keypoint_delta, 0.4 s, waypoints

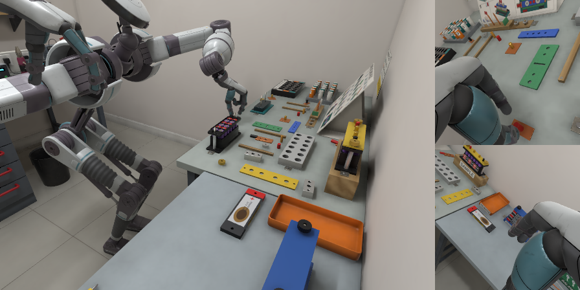R -299 136 498, 1 100 0, 98 -1 -19, 119, tips 21 -14 152, 30 130 154, 6 130 155. L 97 439 1119, 0 100 0, -92 0 -40, 10, tips 22 -37 154, 24 -80 155, 8 -54 93. Base. Camera 1296, 1 49 87, 100 -2 0

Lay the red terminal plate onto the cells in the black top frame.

R499500501t500500500i500500500 L499528500505500502497500499t500498500i500501500m500500500 B500500500
